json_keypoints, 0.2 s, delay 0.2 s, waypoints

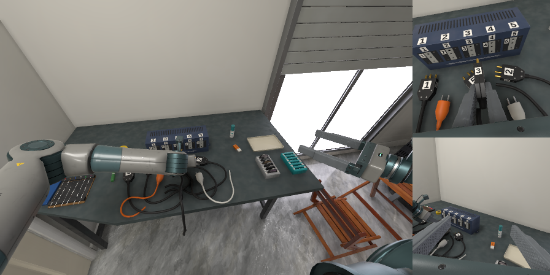R 418 -448 352, 87 46 -18, 45 -89 -9, 128. L 639 -22 112, 65 -7 -75, -10 -99 0, 18. Camera 135 -21 697, 73 -18 -66, -24 -97 0
{"right": {"points": [313.2, -502.5, 372.7, 384.7, -381.9, 358.3, 451.0, -513.5, 344.9]}, "left": {"points": [560.4, -13.9, 202.4, 637.0, -41.2, 112.1, 640.9, -3.2, 112.0]}}

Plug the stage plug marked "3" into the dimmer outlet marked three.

{"right": {"points": [313.5, -503.7, 372.0, 385.1, -383.1, 357.5, 451.3, -514.7, 344.2]}, "left": {"points": [614.7, -6.5, 154.5, 700.6, -22.4, 71.6, 701.9, -2.2, 71.6]}}
